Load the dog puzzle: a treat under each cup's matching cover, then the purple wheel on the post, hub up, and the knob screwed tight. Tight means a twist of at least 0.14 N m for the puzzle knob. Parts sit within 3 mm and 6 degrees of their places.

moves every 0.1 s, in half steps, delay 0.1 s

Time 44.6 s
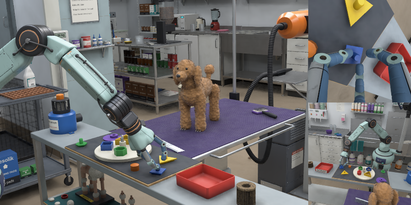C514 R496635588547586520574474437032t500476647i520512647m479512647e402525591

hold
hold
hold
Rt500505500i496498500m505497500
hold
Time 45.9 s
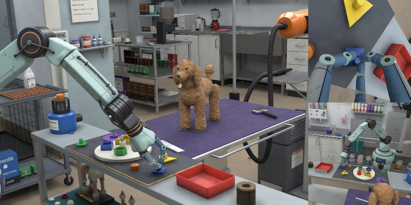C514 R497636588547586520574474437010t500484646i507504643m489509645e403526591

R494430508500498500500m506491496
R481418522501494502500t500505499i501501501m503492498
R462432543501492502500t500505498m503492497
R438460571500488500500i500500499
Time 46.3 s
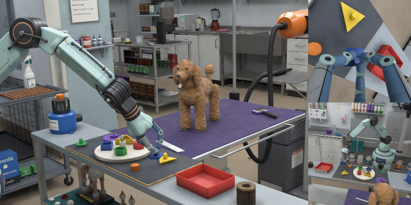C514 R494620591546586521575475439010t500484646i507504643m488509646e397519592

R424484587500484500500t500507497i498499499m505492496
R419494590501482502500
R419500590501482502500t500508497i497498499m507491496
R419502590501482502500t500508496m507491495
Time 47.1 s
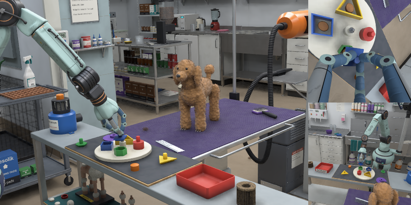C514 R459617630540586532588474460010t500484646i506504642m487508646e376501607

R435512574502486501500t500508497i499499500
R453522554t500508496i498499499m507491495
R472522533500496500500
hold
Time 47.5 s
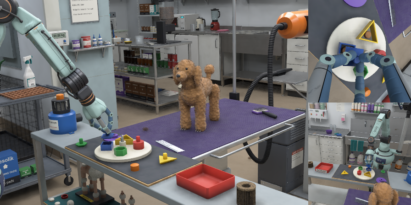C514 R447620644537586535591474467009t500484646i506504642m487508646e371498612

hold
hold
R500500500
R500508500
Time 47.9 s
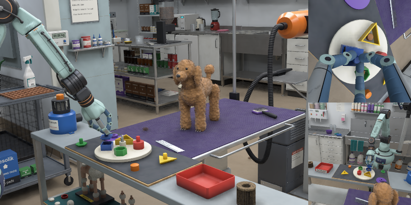C514 R446621645537586535591474467009t500484646i506504642m487508646e371498613

R499524498
R499532498501502502500m506490495
R500528500
R500518500
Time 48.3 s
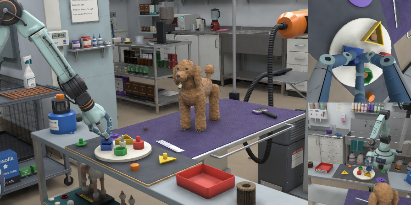C514 R446626645537586535591475466009t500484646i506504642m487508646e374500613

hold
hold
hold
Rt500504499i499499500m503495498
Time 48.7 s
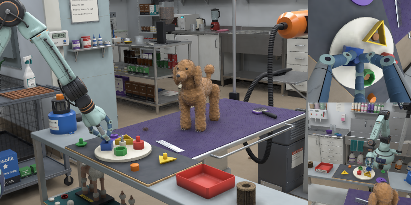C514 R446627645537586535591475466009t500484646i506504642m487508646e376501614

Rt500501500i500500501m501500500
R500498500t500498500i502501500m498501500
Rt500496500i504502500m496502500
Rt500493499i509505501m493503499
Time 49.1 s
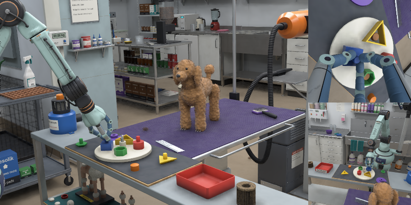C514 R446627645537586535591475466012t500482646i506504642m485509647e375501614

Rt500494500i510506503m494503500
Ri510505503m496502500
R495490503500498500500i507504503
R482468511498494501500
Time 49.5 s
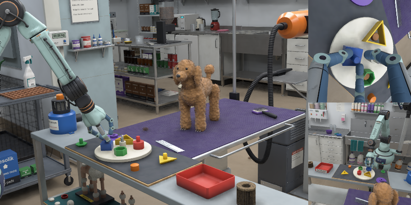C514 R446627645537586535591475466029t500476646i517510645m479512646e375501614

R463458523498486501500
R435468536498476501500
R416484548497470503500i501501500
R409496554497466503500
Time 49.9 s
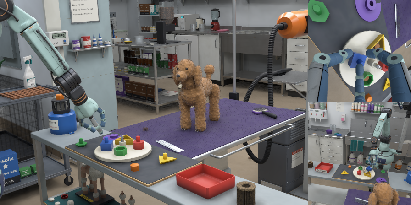C514 R435620651532587538594475479032t500476646i520512646m479512646e366496613

R411506553499466502500
R417518547501470502500
R434530539502478501500
R457538526
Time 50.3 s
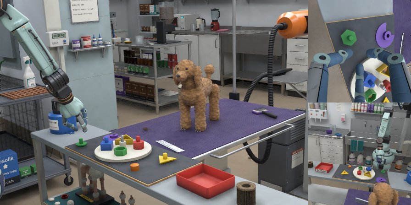C514 R416622662522588543597475502032t500476646i521512646m479512646e360494615

R478532512501496502500
R493516504
hold
hold
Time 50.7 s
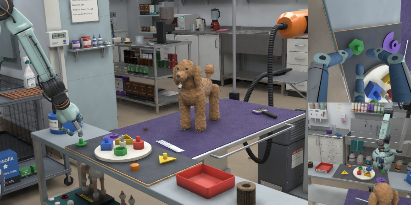C514 R412627664520588544597476505032t500476646i521512646m479512646e363496618

hold
R510514520
R519528540
R518540535
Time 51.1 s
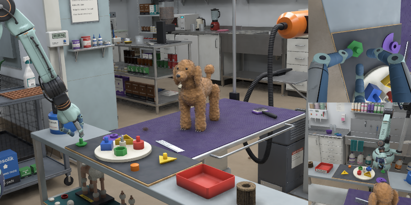C514 R413629667520588544597476505032t500476646i521512646m479512646e365497619

R509542518
R503526503499500498500
R500508500
hold
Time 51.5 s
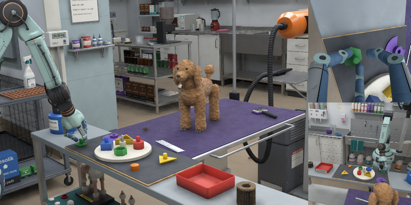C514 R415636671520588544597476505032t500476646i521512646m479512646e372502625

hold
Rt500505500i497498500m504498500
hold
Rt500505500i497498500m504498500
Rt500505500i497498500m504497500
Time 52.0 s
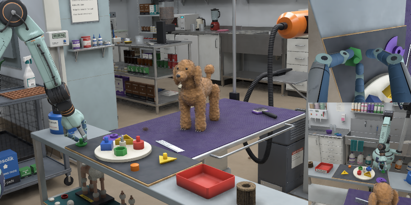C514 R415636671520588544597475505027t500479646i519511646m481511647e372502625

Rt500504500i497498500m504497500
Rt500503500i497498500
Rt500501500i500499500m501499500
Rt500504498i496498498m505497497
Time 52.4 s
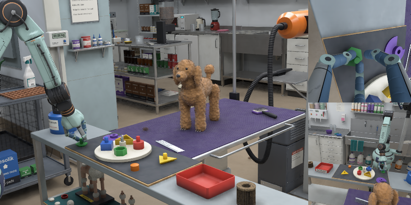C514 R415636671520588544597475505019t500483647i515509646m485509647e372502625

Rt500507497i493496496m509494495
Rt500508496i491495495m511493494
R500496500m509493495
R500472500t500508496m508491495
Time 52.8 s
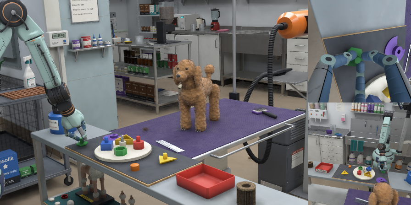C514 R415636671520588544597475505011t500485646i509505643m488510646e372502625

R500446500i498499500m506490496
R503428497
R512418491500502500500
R533432470501508502500
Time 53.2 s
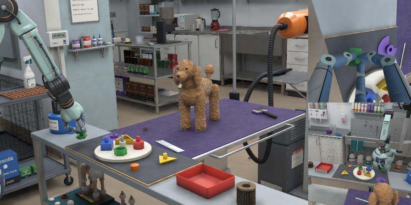C514 R415626671520588544597475505009t500485646i507504642m489510646e364496620

R554450448501512502500t500506498i500500499m504490496
R571474433498514501500i501501501m503490497
R581492424498516501500t500506498i502501501m502491497
R586502419500518500500i501500500m504491496
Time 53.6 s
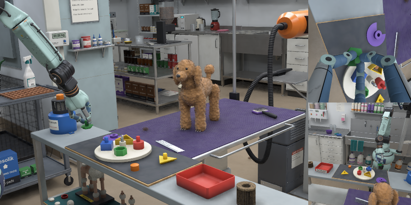C514 R426614661523588542597476497010t500485646i507504642m488509646e359493614

R584502421500518500500t500507497
R582500422499518498500
R580502422499518498500i499500500m506491496
R576512428500516500500t500508496
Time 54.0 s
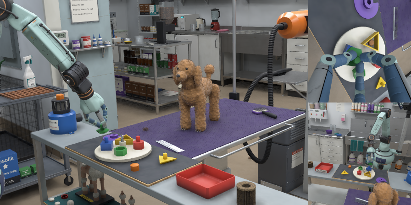C514 R445614643528588539596476485011t500485647i508504642m486508646e368497610

R570522436500514500500i498499499m507491495
R550530455499508498500
R530534473499504498500
R511522489
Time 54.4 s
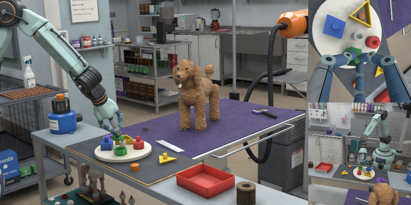C514 R459618629531588537594477476010t500485646i507504642m486508646e378502607

hold
R498500501
hold
R500500500
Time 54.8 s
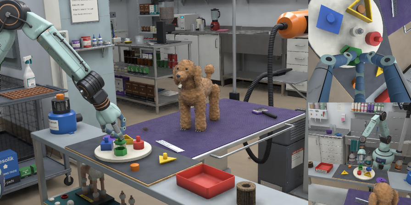C514 R461621628532587536594476475010t500485646i506504642m486508646e381504606

hold
R500508500498502501500
R499522498
R499530498500502500500
R499526498500502500500
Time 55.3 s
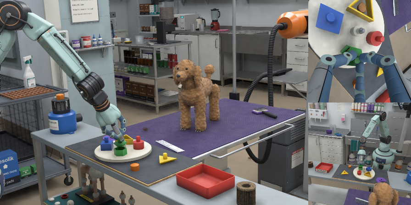C514 R461624628532588535594476474010t500485646i506504642m486508646e382505606

R498518501
hold
hold
hold
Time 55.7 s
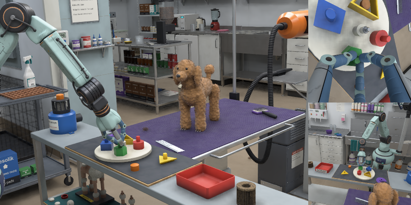C514 R461627628532588535593476474010t500485646i506504642m487508646e384506606

R500498500t500506497m506493496
Rt500502499m502497499
Rt500499500i501501500m499500500
Rt500497500i503502500m497501500
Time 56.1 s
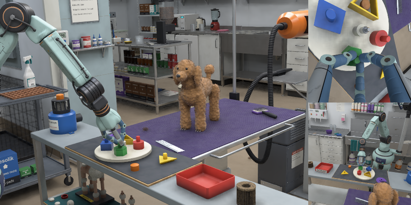C514 R461627628532588535593476474010t500484646i506504642m486509647e384506606

Rt500495500i505503501m496502500
Rt500492500i509505503m493503500
Rt500494500i509505504m495502500
R504492499t500497500i508505503
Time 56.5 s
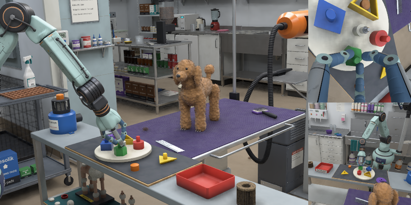C514 R461627628532588535593476474024t500477646i513508643m481511647e384506606

R513466494500502500500i506503502
R529444486501504498500
R560452469501508498500i502501501
R589472455502512499500
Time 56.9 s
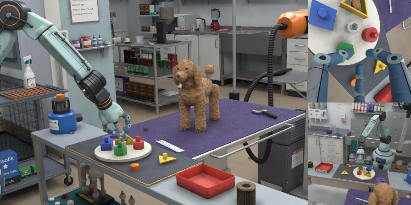C514 R466619625534587535593475472031t500476646i520511646m479512647e381504606

R606490448502514499500
R608502448503516497500
R599522452503514495500
R583540461501510496500
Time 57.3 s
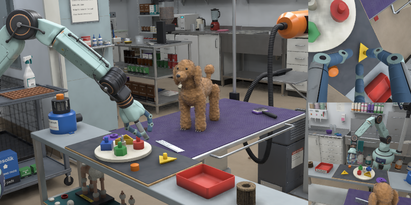C514 R488618615538587533589475461032t500476646i520512646m479512647e391512601

R555550473501506498500
R529548486
R509528495
R502508499
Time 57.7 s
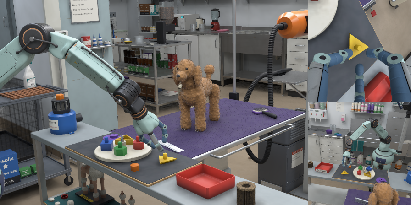C514 R498627610540586532587475458032t500476646i520512646m479512647e402524598

hold
hold
R517514518
R536528532
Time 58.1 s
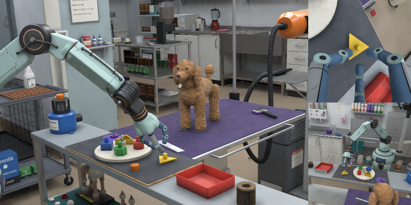C514 R499628610540586532587475458032t500476646i520512646m479512647e402525598

R532540527
R516542512
R505526503499500498500
hold
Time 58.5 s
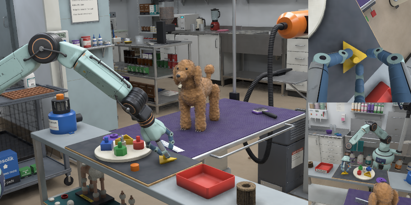C514 R504636614540586532587475458032t500476646i520512646m479512647e407532600

R501500502
hold
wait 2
Rt500505500i496498500m504498500
hold
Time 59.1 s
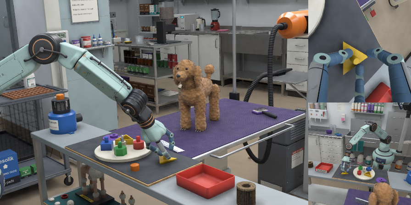C514 R504636615541586532587474458032t500476646i520512646m479512647e408533600

Rt500505500i496498500m504498500
Rt500505500i496498500m504497500
Rt500504500i496498500m504497500
Rt500502499i497498498m504498498
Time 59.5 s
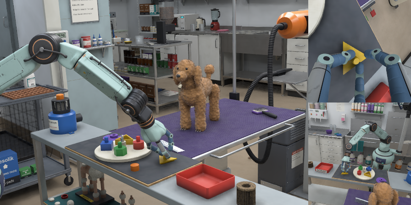C514 R504636615541586532587474458021t500482646i516509647m483510647e408533600

Rt500505497i493496496m507496496
Rt500508496i490494495m511494494
R500486500m509494495
R500460500m507492496
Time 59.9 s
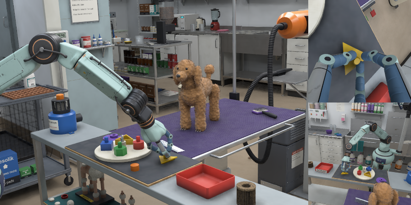C514 R504636615541586532587474458011t500485645i509505643m488509645e408533600

R498436501t500507497i498499499
R495422503500502500500m505491496
R482424519501508502500t500504499i502501501m502493498
R464434543499518502500
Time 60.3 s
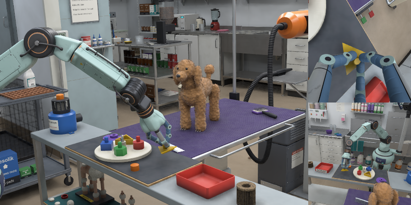C514 R504624615541586531587474458009t500485645i506504642m488509645e403526600

R445456565497526503500t500505498m502493498
R432482577499532502500i500499500
R427496582499534502500t500506497i498499499m505493497
R429500581499532502500t500507497m506492496
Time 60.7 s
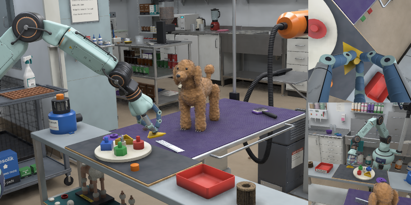C514 R493614627545587523578475443011t500484646i508504643m486508646e392513609

R432500577500532500500t500508496i497499498m507492495
R436500571500532500500i497498498m508491495
R440500568500530500500
R442508568501528498500t500508497
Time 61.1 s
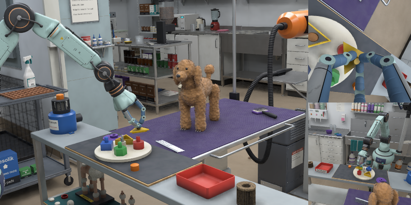C514 R478614643548587511563474426009t500485646i506503642m487508646e382506618

R442518568501526498500
R451528555501518498500
R468534536500510500500
R486526516
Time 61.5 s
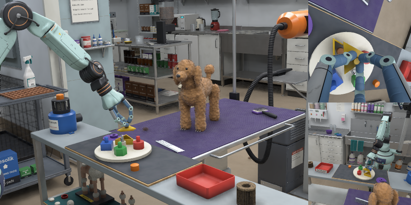C514 R466618657552586503548474417009t500485646i505503642m487508646e377505626

R495512505t500507497i499500500m507491496
hold
R499500498
Rt500506497i501500500m505492496
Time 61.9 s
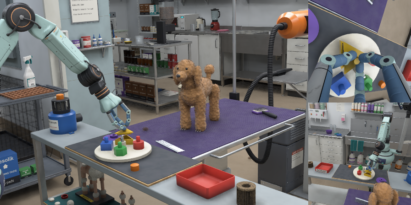C514 R464621659551586502547474416009t500485646i505503642m486508646e378506628

R500512500501502498500m504492497
R500526500501506498500t500505498i501501501
R498530501500506500500t500506497
R498524501i499500500m505492496
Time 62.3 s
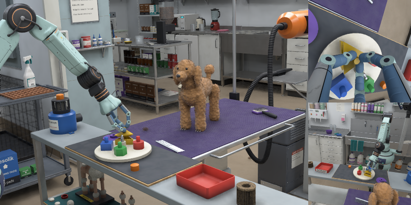C514 R464624659552585502545474415010t500485646i506504642m486508647e379508628

R500514500
R500506500
hold
hold
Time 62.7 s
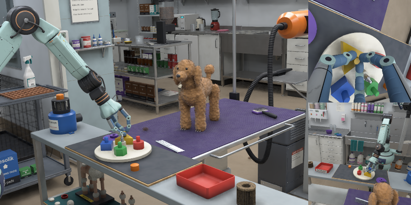C514 R464627659552586501544474414010t500485646i506504643m486508646e381509630

Rt500504499m503495498
R500498500t500501500m501499500
Rt500499500i501501500m499501500
Rt500497499i504502500m497502499
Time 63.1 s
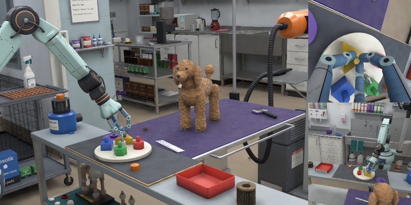C514 R464627659552586501544474414011t500484647i506504643m485509647e381509630

Rt500493499i509505501m494503499
Rt500492500i511506503m493503500
Rt500495501i510505503m496502501
R499494502t500493501i511506503m494503501
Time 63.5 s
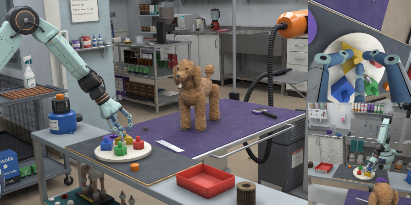C514 R464627659552586501544474414027t500476646i515509644m480512646e381509630

R495474512498498507500t500493500i511506501m494504500
R490458525496494516500t500494500i508505501
R478464547495488526500m497502500
R467480569492482538500
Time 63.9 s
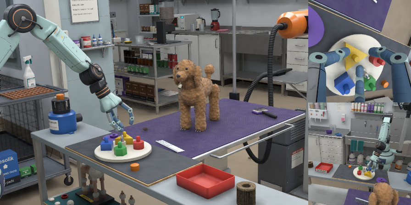C514 R462621663545589500549476416045t500469647i526515646m474515647e379507629

R462494583492478546500
R459502592495476551500i501500500
R461518585497478544500
R465536572499484534500
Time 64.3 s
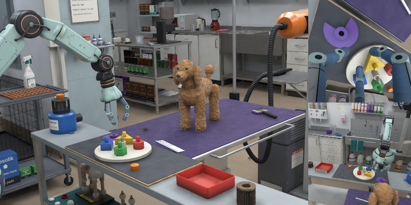C514 R452620681513599500567491426046t500469647i527516647m473516647e382513636

R478544547499492521500
R486542526501496510500
R494526510
hold
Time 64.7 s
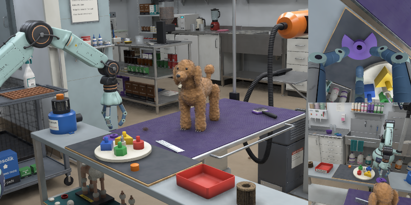C514 R447629690500600499572500431046t500469647i527516647m473516647e387523644

hold
R500500500
R500502500
R502520499
R502542499
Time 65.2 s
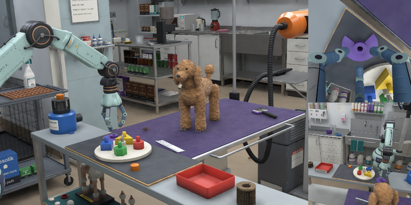C514 R447630690500600500572500431046t500469647i527516647m473516647e388524644

R502550501
R500542500
R500526500
hold
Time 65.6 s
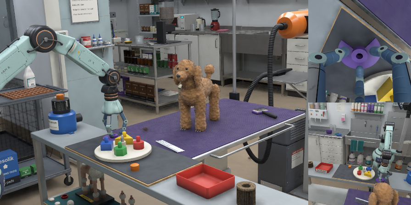C514 R448639690500600500572500431046t500469647i527516647m473516647e390528646

hold
R500500500t500504500i497498500m503498500
Rt500505500i496498500m505497500
Rt500505500i496498500
